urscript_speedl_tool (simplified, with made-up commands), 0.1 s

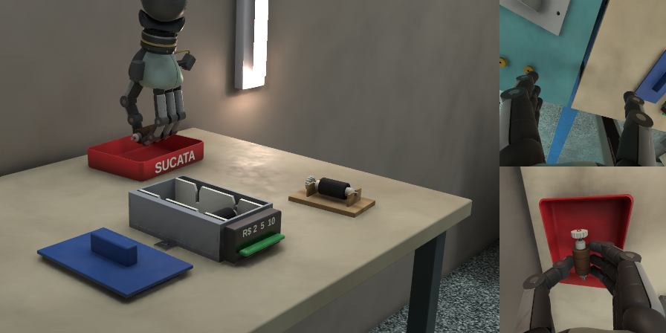R -168 341 1244, -14 99 8, 84 17 -52, 20, tips 0 -20 144, 23 17 146, 0 17 146, -23 16 147. L -290 242 607, 0 100 0, 43 0 90, 126, tips 0 76 145, 23 -74 147, 0 -74 147, -23 -74 147. Base. Camera 401, 1 31 95, 100 -3 0

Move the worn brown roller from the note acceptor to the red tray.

right: speedl(in_tool([-0.001, 0.003, 0.000, 0.00, 0.00, 0.00]), a=5)
right: rq_move(245)
right: set_thumb([0.000, 0.000, 0.000])
right: set_index([0.000, 0.000, 0.000])
right: set_middle([0.000, 0.000, 0.000])
right: set_ring([0.000, 0.000, 0.000])
left: speedl(in_tool([0.000, 0.000, 0.000, 0.00, 0.00, 0.00]), a=5)
left: rq_move(0)
left: set_thumb([0.000, 0.000, 0.000])
left: set_index([0.000, 0.000, 0.000])
left: set_middle([0.000, 0.000, 0.000])
left: set_ring([0.000, 0.000, 0.000])
set_base([0.000, 0.000, 0.00])
